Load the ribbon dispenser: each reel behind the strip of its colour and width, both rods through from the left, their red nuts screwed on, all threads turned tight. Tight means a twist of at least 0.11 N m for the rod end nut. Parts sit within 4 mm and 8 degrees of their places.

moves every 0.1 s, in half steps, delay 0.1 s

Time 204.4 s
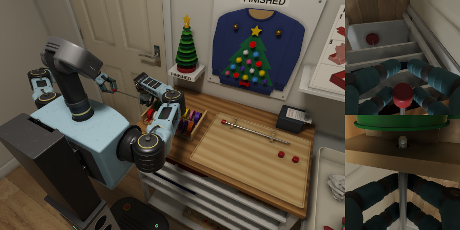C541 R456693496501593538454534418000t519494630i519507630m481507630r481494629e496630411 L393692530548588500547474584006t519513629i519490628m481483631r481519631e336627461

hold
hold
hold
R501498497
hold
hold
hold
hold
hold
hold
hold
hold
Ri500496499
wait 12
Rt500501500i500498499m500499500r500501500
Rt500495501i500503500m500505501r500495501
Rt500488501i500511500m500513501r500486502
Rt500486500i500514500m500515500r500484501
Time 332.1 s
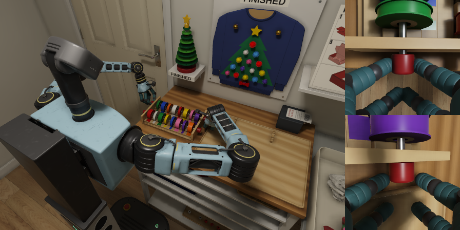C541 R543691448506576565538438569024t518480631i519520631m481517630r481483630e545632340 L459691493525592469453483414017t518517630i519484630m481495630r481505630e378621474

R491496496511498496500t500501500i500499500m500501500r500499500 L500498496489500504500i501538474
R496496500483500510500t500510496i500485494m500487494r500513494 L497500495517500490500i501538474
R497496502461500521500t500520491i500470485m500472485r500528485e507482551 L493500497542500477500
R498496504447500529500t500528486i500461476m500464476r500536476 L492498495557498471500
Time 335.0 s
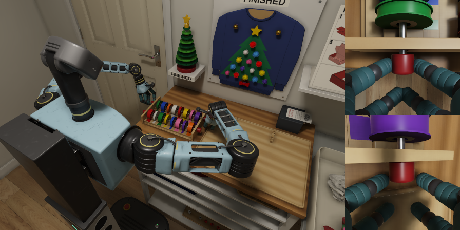C541 R544691448504580559540444573027t518479631i519522631m481517630r481483630e545631343 L459691493528593475452491413017t518517630i519484630m481495630r481505630e374618474

R488498496531496486500t500505500i500496501m500497501r500503501 L502498496467500515500
R492496498504498500500t500502500i500499500m500499500r500501500e501492502 L500498496498500501500
R497496499476500514500t500512495i500482493m500483493r500516493 L495500496527500486500
R499494503456500524500t500522489i500467482m500470482r500530482 L493498497548500476500
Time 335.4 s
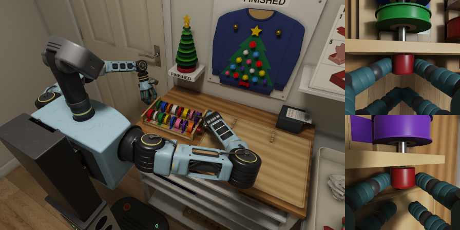C541 R543691448508569572535431563023t519481632i519520631m481514631r481486631e544632335 L459691493521589460453473416017t518516630i519484630m481495630r481505630e386624473

R499494503444500531500t500527485i500461475m500466475r500534476 L492498495560500469500
R498494504439498534500t500526486i500462476m500473480r500527481 L492498495565500464500
R499494503437498535500t500526487i500460475r500527481 L492498495566500463500e415464490
R499494503437498535500m500473481 L492500495566500463500
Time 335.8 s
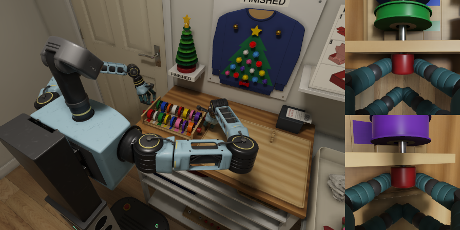C541 R543691448494588547544460580018t519484630i519518631m481504627r481495627e545629345 L459691493537593492452511413017t518516630i519484630m481495630r481505630e372618474

R500494504436500533500 L493502492565502461500e437494489
R500496504436500533500 L495502491564502462500e438526490
R500496504443500529500 L495500491557502466500e444550492
R499496503454500525500t499523489i500463478m500475483r500525483 L496500493546502472500
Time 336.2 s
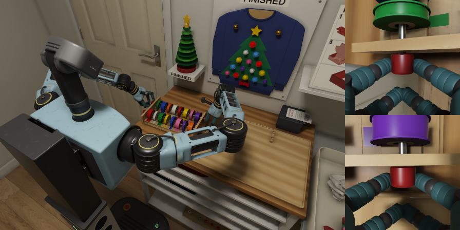C541 R542691448475596512548501588018t519483630i519518630m481504627r481495627e543628364 L459691493555579525459552425017t518516630i519483630m481495630r481505630e360615472

R498496501470502516500t500511496i500482493m500488494r500512494 L498498497531502482500
R497496499486502508500t501500500i500501500m500501500r500499500
R498496497505502497500t501498500i500503500m500502500r500498500 L498498497498500501500
R500498496521500488500t500497500i500505500m500504500r500496500 L499498498481500511500
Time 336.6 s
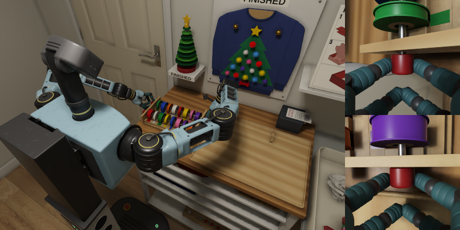C541 R542691449467594498547519586023t519481631i519520631m481507628r481493627e538629377 L459691493563569537464567435017t518516630i519484630m481495630r481505630e354622471

R499500494538500477500 L500498500461500524500e537456508
R498500492553500471500i500502500 L499498503444500531500
R497500490566500466500i500499500 L500496504432498538500
R495500491572500461500m500508502r500493502 L502496503422498542500
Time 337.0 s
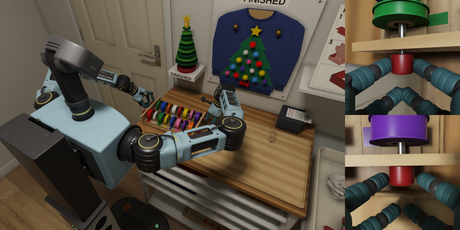C541 R543691448480596518548493588028t519479631i519523631m481509628r481490627e542628366 L459691493552583520457546422017t518516630i519484630m481495630r481505630e359617472

R493500492576500459500i500499500m500510502r500491502 L502498503416500543500
R491498493578500458500m500510503r500490503 L504498502413502542500
R490498494573498463500t500504500i500496500m500500502r500499502 L503498501420502538500
R488498496561498470500m500499502r500501502 L502498499435500532500
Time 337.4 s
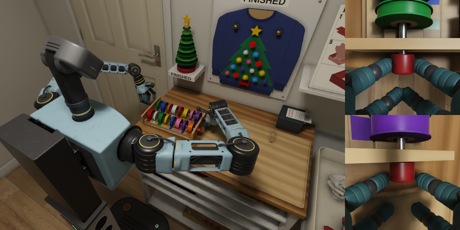C541 R543691448503582558541446574027t519479631i519522631m481518630r481482630e545629344 L459691493529593478452494412017t518517630i519484630m481495630r481505630e373618474

R488498496536496483500m500497501 L501498497
R492498498508498498500t500499500i500501500m500497500r500504500 L500498496491498505500
R497496499481500511500t500509497i500485495m500485494r500514495 L497498495522498489500
R499496503459500522500t500520491i500470485m500472484r500528485 L495500496544500476500
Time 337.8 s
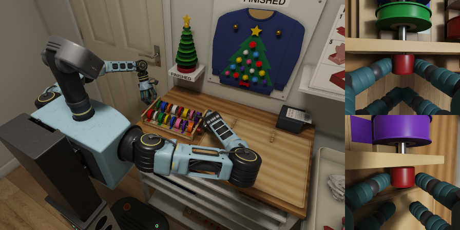C541 R542691448507571570536432564022t519481631i519519631m481512630r481487630e544631336 L459691493521590462454475415017t518516630i519484630m481495630r481505630e385623474

R499496503446500530500t500527486i500461476m500465475r500534476 L492498495558500468500
R499494503441498533500m500474481r500526481 L492498495565500464500
R499494503437498535500t500526487i500461476m500474481r500527481e498482599 L492498495566500463500
R499494503437498535500r500526481 L494500494566500463500e427466487
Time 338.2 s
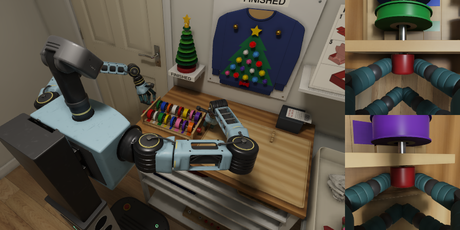C541 R543691448495587548544458580019t519483630i519518630m481504626r481495627e545629344 L459691493536593490453509412017t518516630i519484630m481495630r481505630e372618474

R500494504436500533500 L493500492565502464500e435488488
R501496506436500533500 L495502491565502464500e436520490
R500496504441500530500 L495500491558502465500
R499496503453500526500 L496500493550502470500
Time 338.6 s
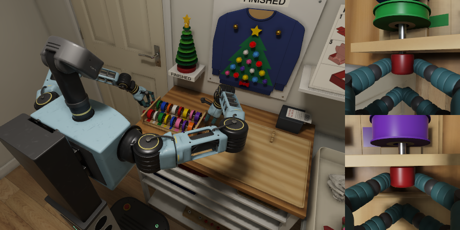C541 R542691448476596514548499588019t519483630i519518630m481504626r481495627e543627363 L459691493554581524458550424017t518516630i519484630m481495630r481505630e360616472

R498496501466500518500 L499500494536502478500
L500498496
hold
hold
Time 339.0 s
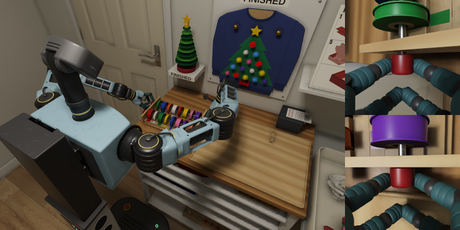C541 R542691448466594496547520586019t519483630i519518630m481504626r481495627e537628378 L459691493563568538465568436017t518516630i519484630m481495630r481505630e354623471

hold
Lt501475488i499538474
Rt500520491i500469484m500479487r500521487 Li499538474
Rt500507498i500489496m500493496r500507496 L498498497500500500500i499538474
R499498498503498498500t500499500i500501500m500501500r500499500 L498498497497498502500i499538474
R498498497514498492500t500497500i500503500m500503500r500497500 L499498498486498508500i499538474
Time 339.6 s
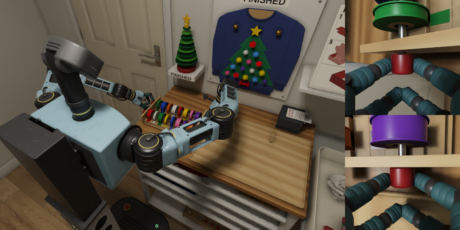C541 R542691448466594496547521586020t519482630i519518630m481505627r481494627e537628378 L459691493563568538465568436017t519516630i519484630m481495630r481505630e354624471

R497498495527500486500t500497500i500503500m500503500r500497500 L499498498473498514500i499538474
R498498492544500476500 L498498501456498524500i499538474e540458509
R498498492559500470500 L499498503441498533500i499539474
R497498490569500463500t500501500m500509502r500492502 L502496503428498539500i499539474
